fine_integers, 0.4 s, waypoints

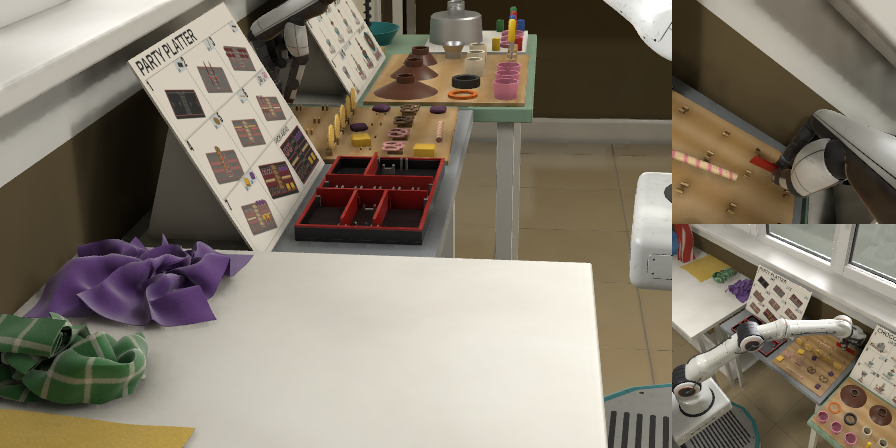R 834 -280 784, 0 0 -100, 100 4 0, 0, tips 21 52 177, 24 71 178, 9 64 89, -14 61 79, -31 60 72. Base. Camera 169 1582 1266, 27 -89 -35, -96 -28 -4
83358,-28002,78352,21722,22680,-1,0,2140,5199,17720,2385,7132,17769,907,6379,8878,-1412,6103,7936,-3121,5980,7219,0,0,0

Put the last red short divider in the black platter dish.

82586,-27377,81371,21722,22690,-3,0,2380,6844,17221,2485,6532,17569,905,6380,8866,-1432,6144,7907,-3040,5914,7297,-5,4,0
